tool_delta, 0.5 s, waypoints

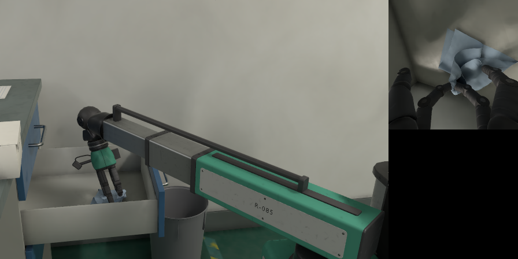R -223 719 1212, 30 93 -22, -30 31 90, 126, tips 19 -88 141, 18 63 146, -18 7 143, -18 -8 144. Camera 1180, 1 38 93, 100 -4 0

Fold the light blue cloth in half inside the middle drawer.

R497499503502506502499t500501500i500500500m500490496r500510496
